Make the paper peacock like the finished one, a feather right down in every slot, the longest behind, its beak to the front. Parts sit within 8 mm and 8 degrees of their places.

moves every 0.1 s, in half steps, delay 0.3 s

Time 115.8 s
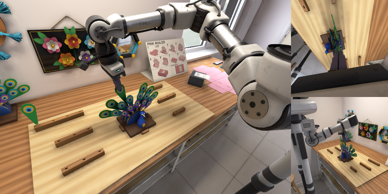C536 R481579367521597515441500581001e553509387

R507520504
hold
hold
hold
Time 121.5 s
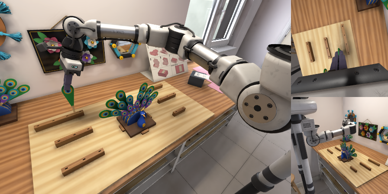C536 R437580365472594480441499581001e540529388

R603492530
R605492527
R606492525
R605492522
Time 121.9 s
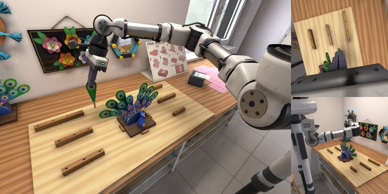C536 R458577372472594480441499581001e561529393

R604494517
R600496512
R587496507
R571498502
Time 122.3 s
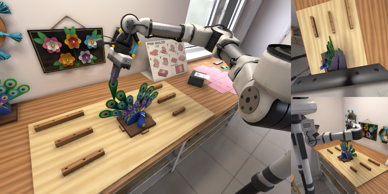C536 R478576375472594480441500581001e583529394

R545500498
R520500498
hold
hold
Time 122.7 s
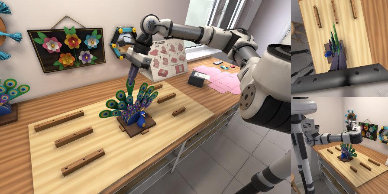C536 R493575376472594480441500581001e598530391

hold
R501516503
R501532503
R502538501
R500534500
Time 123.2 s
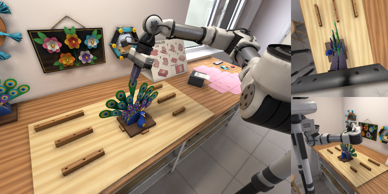C536 R493576376472594480441500581001e599530391

R500522500
hold
hold
R500504500500500500519
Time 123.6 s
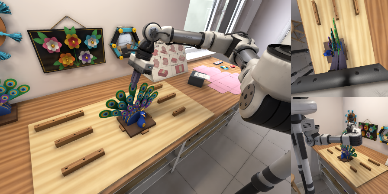C536 R493583376472594480441500581001e599533391

hold
hold
hold
hold
hold
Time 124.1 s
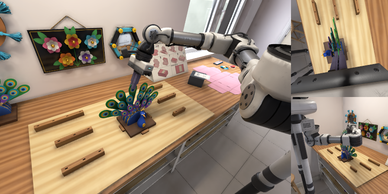C536 R493583376472594480441500581019e599534391

R499494502
R499470502
R500442500500500500530
R504412500
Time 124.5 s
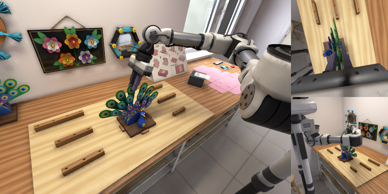C536 R493583376472594480441500581020e599534391

R507394504
R510394506
R512408507
R509444508
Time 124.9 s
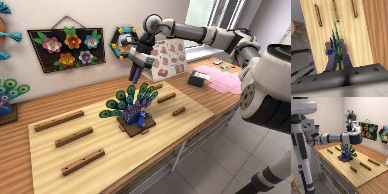C536 R494566377472594480441500581024e599525390

hold
R500500500
hold
hold
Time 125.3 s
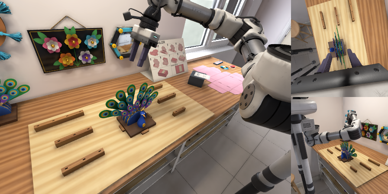C536 R496553378472594480441500581050e599520389

hold
hold
hold
hold
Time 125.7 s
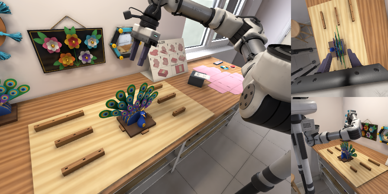C536 R496553378472594480441500581050e599520389

hold
hold
hold
hold
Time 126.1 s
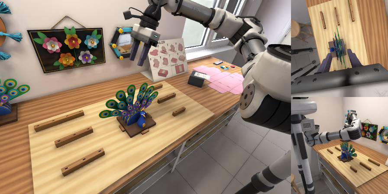C536 R496554378472594480441500581050e599520389

done
